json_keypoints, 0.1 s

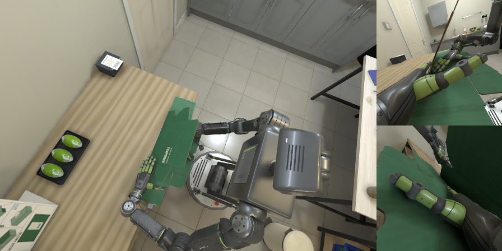R 433 11 795, 25 30 -92, 55 74 38, 96, tips 124 18 31, 29 148 91, 3 158 96, -18 148 93, -40 123 85. L 457 186 849, -29 -46 -84, -34 87 -36, 96, tips 123 -19 41, 27 -147 92, 4 -153 102, -18 -147 95, -39 -125 83. Base. Camera 348 190 1885, 5 -32 -94, -92 -39 9
{"right": {"points": [403.6, -24.0, 905.8, 401.4, -31.7, 772.8, 465.1, 54.4, 817.3], "thumb": [124.3, 17.6, 30.5], "index": [29.2, 148.3, 90.5], "middle": [3.3, 158.0, 96.2], "ring": [-18.1, 148.0, 93.5], "little": [-40.5, 123.0, 84.8]}, "left": {"points": [491.7, 241.4, 949.6, 437.0, 236.4, 828.2, 476.0, 135.5, 870.1], "thumb": [123.3, -19.2, 41.0], "index": [26.8, -147.4, 91.9], "middle": [3.8, -153.2, 102.3], "ring": [-17.6, -147.0, 95.2], "little": [-39.3, -124.6, 83.4]}, "base": [0.0, 0.0, 0.000]}

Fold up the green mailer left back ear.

{"right": {"points": [406.4, -22.7, 897.4, 398.3, -33.4, 764.8, 463.9, 53.6, 804.4], "thumb": [123.5, 14.9, 36.5], "index": [28.2, 148.3, 90.5], "middle": [10.3, 161.0, 92.2], "ring": [-13.1, 138.0, 104.5], "little": [-39.5, 115.0, 92.8]}, "left": {"points": [479.8, 239.9, 937.0, 425.2, 236.0, 815.5, 463.4, 134.6, 857.0], "thumb": [122.8, -18.5, 41.6], "index": [23.8, -140.4, 100.9], "middle": [3.9, -153.2, 102.8], "ring": [-17.7, -148.2, 93.7], "little": [-39.3, -125.0, 82.7]}}
